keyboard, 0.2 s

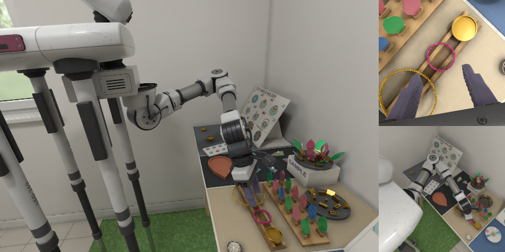R 170 448 467, 27 95 -17, -50 -1 -86, 56. Base. Camera 546, -3 38 93, 100 9 0

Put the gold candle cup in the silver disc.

> d13 f7 s34 e3 l1
